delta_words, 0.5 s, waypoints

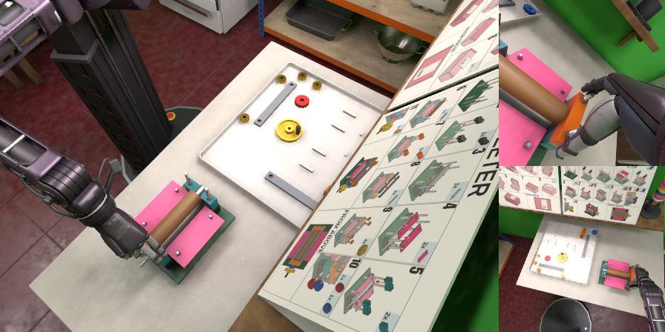R -243 680 200, 0 100 1, 77 1 -64, 81, tips 13 -10 103, 20 90 104, 6 89 105, -9 34 54, -18 33 48. Base. Camera 802, -4 88 48, 100 4 0

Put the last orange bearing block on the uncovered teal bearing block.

R up 26t500499500i500500501m500500500r500500500l501500501 B500500500
